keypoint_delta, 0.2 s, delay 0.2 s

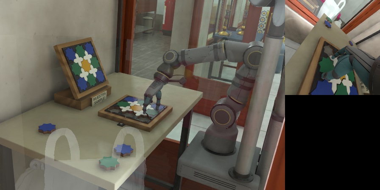R 74 496 1094, 0 100 0, -75 0 -66, 38, tips 13 5 105, 12 72 105, 6 38 53. Base. Camera 533, 3 37 93, 100 -8 0

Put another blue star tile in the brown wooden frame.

R474479474505501504495501498t500497500i500506500m500499508
